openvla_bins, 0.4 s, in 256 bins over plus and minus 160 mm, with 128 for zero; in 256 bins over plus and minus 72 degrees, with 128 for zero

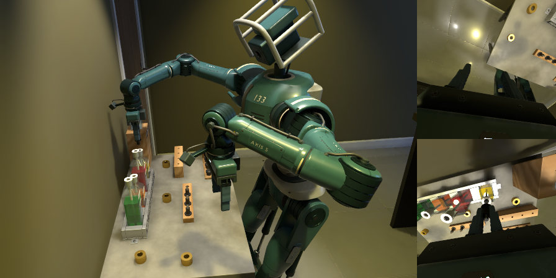R -295 -11 1363, 4 90 44, -8 -44 90, 14. L 30 143 820, 3 90 44, -25 -42 87, 68. Base. Camera 821, -3 -89 -45

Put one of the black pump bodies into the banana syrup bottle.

128 132 130 128 128 128 0 128 128 128 128 128 128 157 128 128 128
